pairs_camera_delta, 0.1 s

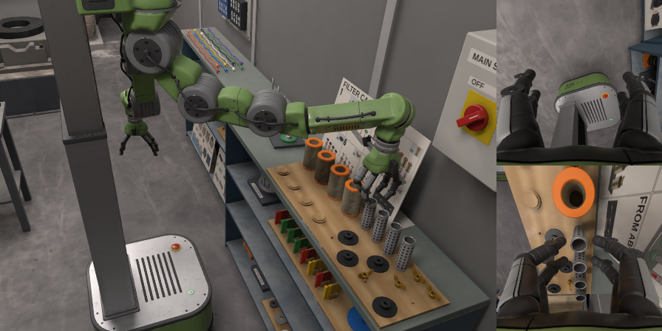R 342 78 1190, -3 82 57, 93 -18 31, 38, tips 18 -26 147, 18 28 147, -18 27 147, -18 -27 146. L -476 -65 1913, -3 82 57, 100 3 1, 126, tips 18 74 147, 18 -74 147, -18 -74 147, -18 74 147. Base. Camera 1622, 3 -82 -57

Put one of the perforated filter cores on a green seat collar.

R: position x=+0 y=+17 z=+13 rotation rx=+0.0 ry=+0.1 rz=+0.0 grip=-6 thumb thumb_x=+0 thumb_y=+3 thumb_z=+0 index index_x=+0 index_y=-2 index_z=+0 middle middle_x=+0 middle_y=-2 middle_z=+0 ring ring_x=+0 ring_y=+2 ring_z=+0 | L: position x=+0 y=+0 z=+0 rotation rx=+0.0 ry=-0.1 rz=+0.1 | base forward=+0 left=+0 turn_left=+0.0
